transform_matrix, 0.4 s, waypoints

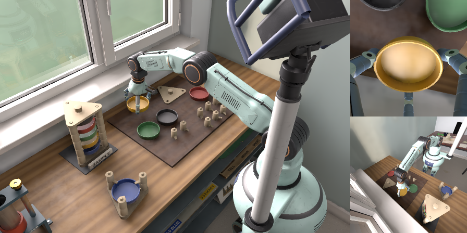R 711 18 100, 12 0 -99, 23 97 3, 101, tips 0 -60 147, 51 29 146, -49 29 147. Base. Camera -195 761 1041, 50 -56 -66, -74 -67 2
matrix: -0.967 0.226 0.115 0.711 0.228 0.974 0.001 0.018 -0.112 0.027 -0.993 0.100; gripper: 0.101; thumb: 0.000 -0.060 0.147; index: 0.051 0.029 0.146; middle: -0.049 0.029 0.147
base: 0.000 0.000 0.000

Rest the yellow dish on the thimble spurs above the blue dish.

matrix: -0.989 -0.111 0.100 0.604 -0.108 0.993 0.041 0.138 -0.104 0.029 -0.994 0.130; gripper: 0.087; thumb: 0.000 -0.050 0.147; index: 0.038 0.022 0.146; middle: -0.037 0.021 0.146
